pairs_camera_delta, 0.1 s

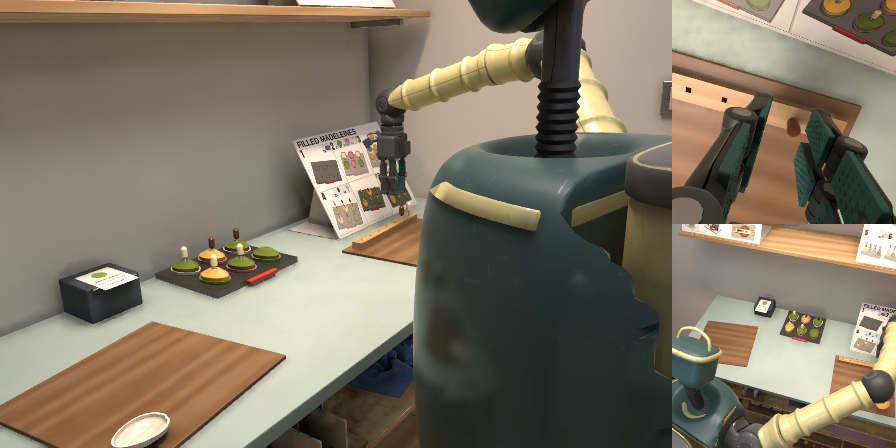R 160 -104 1655, 5 96 29, 58 -26 77, 30. Base. Camera 514, -5 -96 -29

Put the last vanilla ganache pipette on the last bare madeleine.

position x=+32 y=+0 z=+26 rotation rx=+0.3 ry=-0.3 rz=-0.4 | base forward=+0 left=+0 turn_left=+0.0
